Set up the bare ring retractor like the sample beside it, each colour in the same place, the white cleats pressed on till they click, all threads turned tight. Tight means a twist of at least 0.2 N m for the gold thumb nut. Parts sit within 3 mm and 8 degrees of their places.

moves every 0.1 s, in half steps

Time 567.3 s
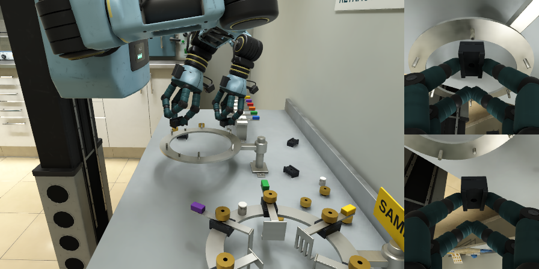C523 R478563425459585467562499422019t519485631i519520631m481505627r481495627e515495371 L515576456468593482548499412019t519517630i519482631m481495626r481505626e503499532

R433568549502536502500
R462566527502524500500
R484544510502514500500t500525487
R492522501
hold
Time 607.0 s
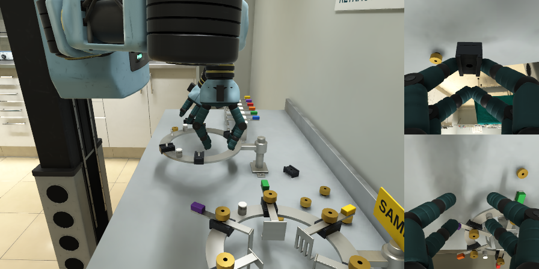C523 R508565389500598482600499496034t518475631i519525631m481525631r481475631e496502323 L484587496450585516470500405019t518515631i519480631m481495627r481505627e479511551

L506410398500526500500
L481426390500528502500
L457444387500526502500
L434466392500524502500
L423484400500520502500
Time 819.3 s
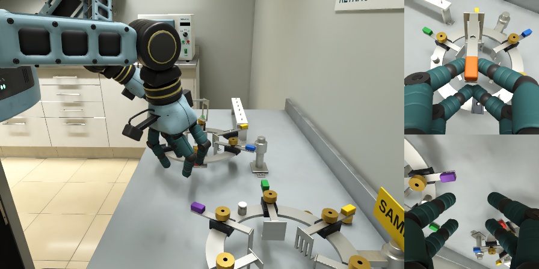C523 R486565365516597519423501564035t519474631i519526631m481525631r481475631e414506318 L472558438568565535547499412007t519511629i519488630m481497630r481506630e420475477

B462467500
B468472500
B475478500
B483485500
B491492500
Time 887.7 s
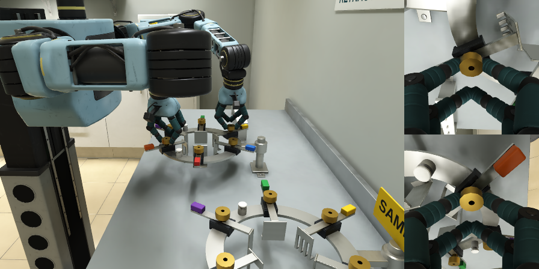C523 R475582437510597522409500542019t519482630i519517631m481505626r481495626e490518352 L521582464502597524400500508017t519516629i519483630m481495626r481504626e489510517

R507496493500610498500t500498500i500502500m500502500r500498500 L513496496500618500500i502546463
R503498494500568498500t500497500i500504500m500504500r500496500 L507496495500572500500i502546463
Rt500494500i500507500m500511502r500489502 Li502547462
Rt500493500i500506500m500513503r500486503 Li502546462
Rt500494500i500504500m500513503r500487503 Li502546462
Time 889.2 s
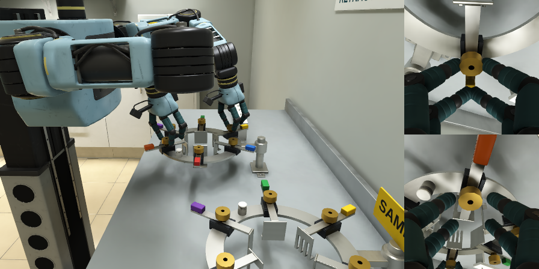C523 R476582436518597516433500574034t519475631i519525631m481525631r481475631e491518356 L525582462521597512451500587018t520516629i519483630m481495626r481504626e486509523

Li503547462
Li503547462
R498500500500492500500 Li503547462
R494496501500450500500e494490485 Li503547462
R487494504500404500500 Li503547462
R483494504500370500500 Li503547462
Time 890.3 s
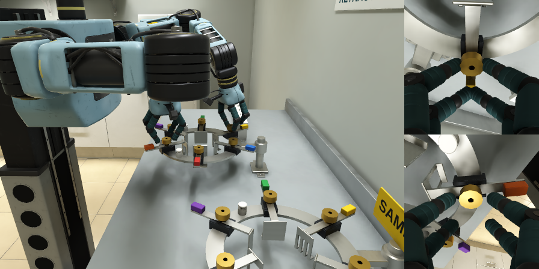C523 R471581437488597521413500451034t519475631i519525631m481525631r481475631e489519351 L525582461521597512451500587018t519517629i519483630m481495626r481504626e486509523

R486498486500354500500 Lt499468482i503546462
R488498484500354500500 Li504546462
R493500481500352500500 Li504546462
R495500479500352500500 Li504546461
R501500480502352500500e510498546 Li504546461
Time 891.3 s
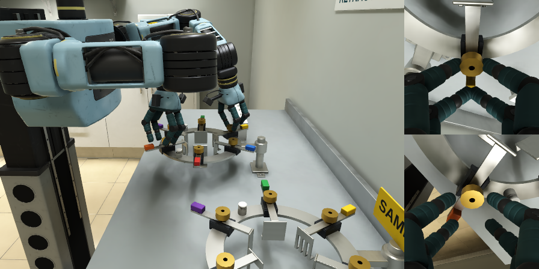C523 R471581430490597478592500460034t519475631i519525631m481525631r481475631e492519368 L525582461521597512451500587018t519517629i519483630m481495626r481504626e486509523

R517498496500354500500 Li504546461
R514500500500354500500t500505500i500494500m500495500r500505500 Li504546461
R514502504500354500500t500503499i500495499m500496499r500504499 Li504546461
R513504506500362500500t500514495i500478492m500478492r500522492 Li504546461
R507504505500402500500t500504500i500501500m500496500r500504500 Li504546461
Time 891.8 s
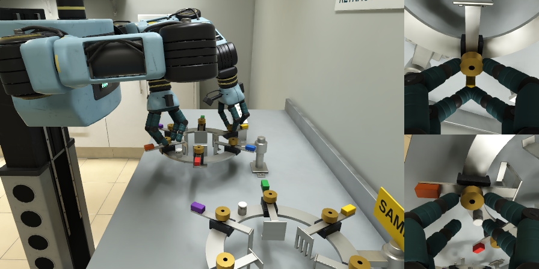C523 R475582430515597481577500564023t519480629i519519630m481518629r481482629e492516370 L525582461521597512451500587018t519517629i519483630m481495626r481504626e486509523

R502502502500450500500t500499502i500503501m500499502r500501502 Li504546461
Rt500501501i500494499m500500501r500500501 Li504546461
Rt500516493i500471487m500477488r500523488 Li504546461
Rt500530483i500455470m500459470r500541470 Li504546461
R497498495500508500500t500532480i500453463m500461467r500539467 Li505546461
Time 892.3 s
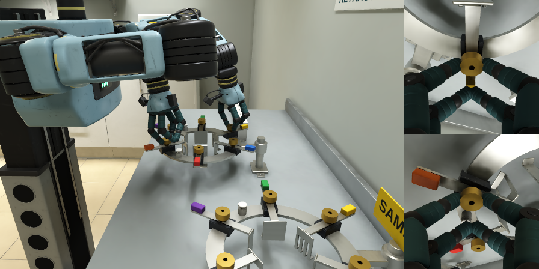C523 R476582431519597485561500579018t519483629i519517630m481505626r481495626e492516369 L525582461521597512451500587018t519517629i519483630m481495626r481504626e486509523

R493498493500548500500m500466472r500534472 Li505546461
R489498490500594500500t499531482i500453463 Li505546461
R483498490500628500500 Li505546461
R481498491500640500500m500466471 Li505546461
R480498495500644500500 Li505546461
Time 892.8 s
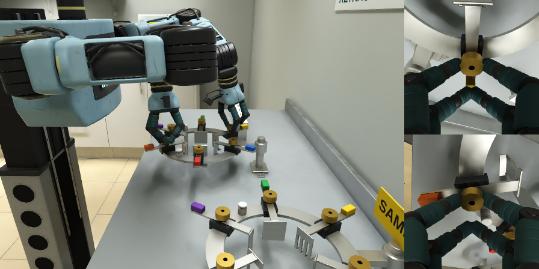C523 R474582430506597477597500524018t518484629i519517630m481505626r481496626e493518370 L525582462521597512451500587018t519517629i519483630m481495626r481504626e486509523

R480498497500644500500 Li505546461
R480498501500644500500 Li505546461
R481498505500644500500 Li505546461
R483498508500644500500 Li505546461
R486498510500644500500 Li505546461
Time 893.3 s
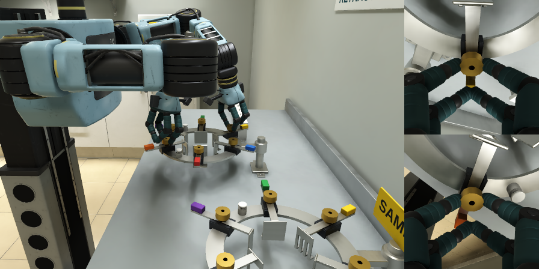C523 R470582431482597484566499425018t518484629i519517630m481505626r481496626e492522365 L525582461521597512451500587018t519517629i519483630m481495626r481504626e486509523

R490498513502644500500 Li505546461
R492498513502644500500 Lt498469483i505546461
R496498514502644500500 Li505546461
R500496514502644500500 Li505546461
R504496515502644500500e489486460 Li505546461
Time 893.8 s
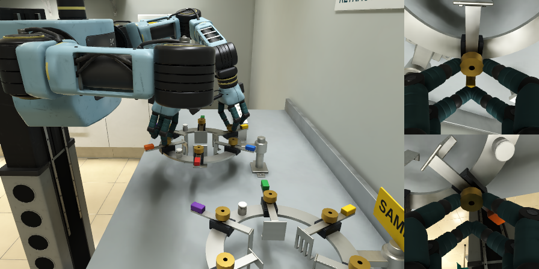C523 R469582435478597508464500407018t518483629i519517630m481505626r481496626e491523355 L525582461521597512451500587018t518517629i519483630m481495626r481504626e486509523

R507496511502644500500 Li505546461
R509496509502644500500 Li505546461
R511496508502636500500 Li505546461
R507496505502596500500 Li505546461
R502496502502550500500 Li505546461
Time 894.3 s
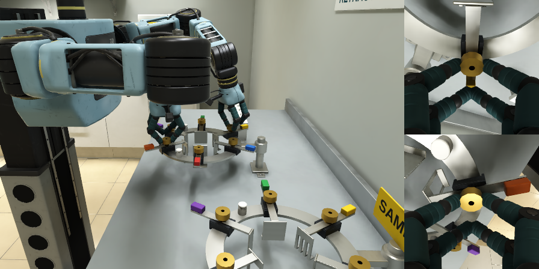C523 R472582437495597524402500480018t517483629i519517630m481505626r481496626e489520350 L525582461521597512451500587018t518517630i519483630m481495626r481504626e486509523

R498496500500518498500 Li505546461
Li505546461
Li505546461
Li505546461
R496496501500502500500t502532482i499454463 Li505546461
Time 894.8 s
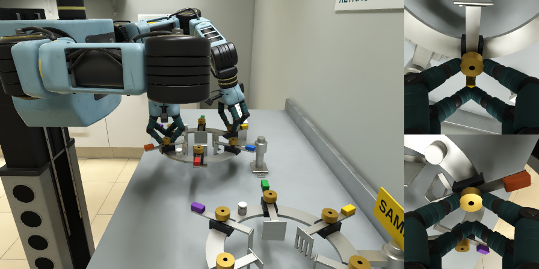C523 R472582437497597524401500488018t517483629i519517630m481505626r481496626e489519350 L525582461521597512451500587018t518517630i519483630m481495626r481504626e486509523

R498498502500516500500i499454463 Li505546461
R500498500500530500500i498454463 Li505546461
R502498500500542498500i498454463 Li505546461
R502498500500544498500i498454463 Li505546461
R500498500500532498500i498454463 Li505546461
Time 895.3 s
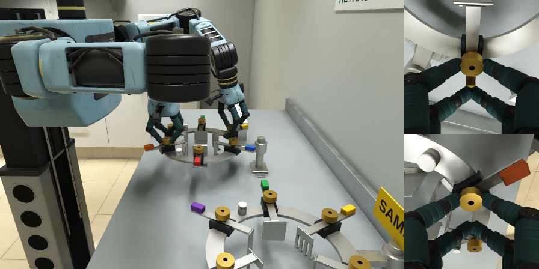C523 R473582438503597524401500511018t518482630i519516630m481505626r481496626e489519351 L525582461521597512451500587018t518517630i519483630m481495626r481504626e486509523

Ri498454463 Li505546461
R498498500i498454463 Li505546461
Ri498454463 Li505546461
Ri498454463 Li505546461
Rt500525487i498462475m500473480r500527480 Lt500475488i502539473m500527480r500473480
Rt500509497i499485494m500490495r500510495 Lt500491497i502515494m500510495r500490495
Rt500499500i500501500m500501500r500499500 Lt500501500i500499500m500499500r500501500
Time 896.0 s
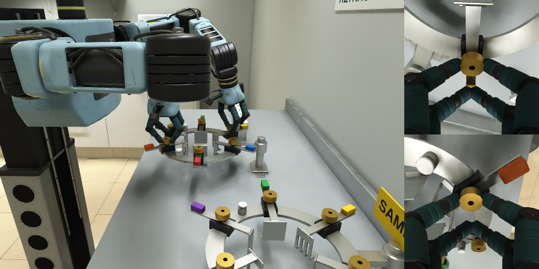C523 R473582437504597524401500515019t518481630i519517630m481506627r481495627e489519351 L525582461521597512451500587019t519518630i519483630m481494626r481505626e486509523

R498496500t500497500i500503500m500503500r500497500 Lt499503500i500497500m500497500r500503500
Rt501496500i500505500m500504500r500495500 Lt499504500i500495500m500496500r500504500
Rt501493500i500507500m500513502r500487502 Lt500507500i500493500m500488502r500513502
Rt500493501i500507501m500514504r500485504 Lt500507501m500486504r500515504
Rt500498501i500504501m500513504r500487504 Lt501503501i500497501m500487504r500514504
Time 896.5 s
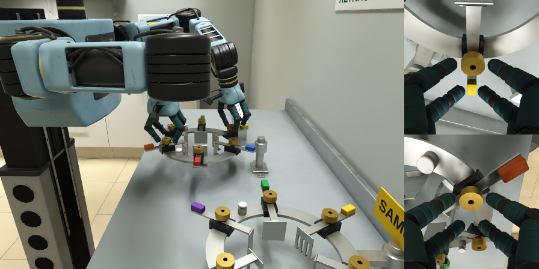C523 R473582437504597524401500516036t519473631i519525631m481518629r481482629e489519351 L525582461521597512452500588035t518527631i519475630m481482629r481518629e486509523

Rm500509502r500491502 Lm500491503
Rr500495501 L496498499r500505501
R498494498 L496494499t500499500
R497474492 L494478499m500498500r500502500
R497448481t500494500i500505500m500507500r500493500 L491460505500498500500t500505500i500494500m500493500r500507500
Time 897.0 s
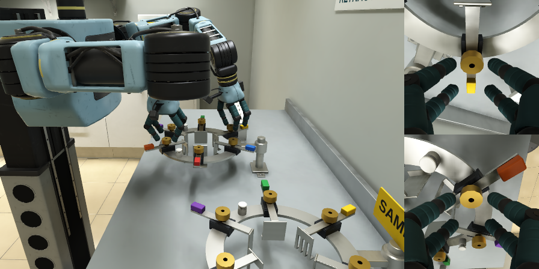C523 R473579437504597524401500515035t519475631i519526631m481525631r481475631e489518351 L525580461521597512452500588035t519526631i519475631m481475631r481525631e486508523

R495418461t500487500i500512500m500513500r500487500e478460453 L494446531500486500500t500512500i500487500m500486500r500513500
R496400443e465450433 L497438564500468500500m500488500r500512500
R494404439 L501436593500442500500
R495424449r500496500 L503438605500422500500
R496454469 L507444610500414500500
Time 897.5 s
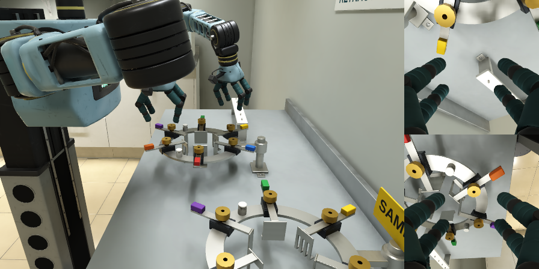C523 R473561426505597524401501516059t519462631i519537631m481537631r481463631e483510338 L525567478516597518424501565059t519538631i519463631m481463631r481537631e478504532

L509448606502420500500
R499494496 L508458590502440500500
L505468567502462500500
L501480538502480500500
hold
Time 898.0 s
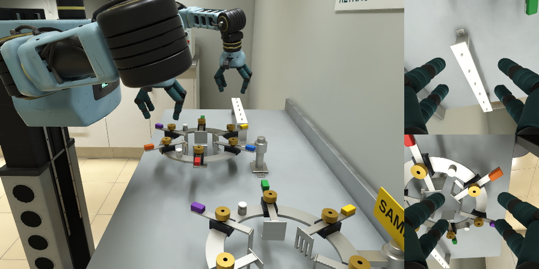C523 R473559425504597524401500515059t519462631i519537631m481537631r481462631e481509336 L526560494508597522406500535059t519538631i519462631m481463631r481537631e472504539

hold
L498500500
hold
hold
hold
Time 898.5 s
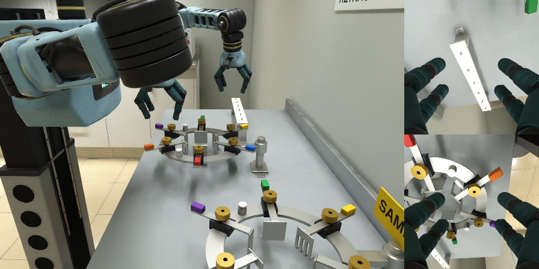C523 R473559425504597524401500515059t519462631i519537631m481537631r481462631e481509337 L526560494508597523406500534059t519538631i519462631m481463631r481537631e472504539

hold
hold
hold
hold
hold
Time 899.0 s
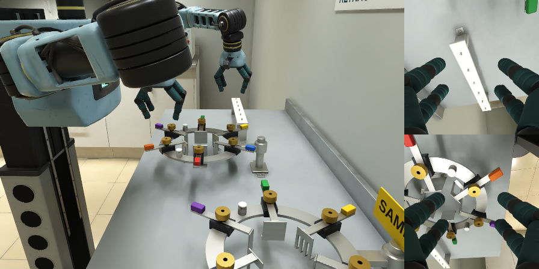C523 R473559425504597524401500515059t519462631i519537631m481537631r481462631e481509337 L526560494508597523406500534059t519538631i519462631m481463631r481537631e472504539

done
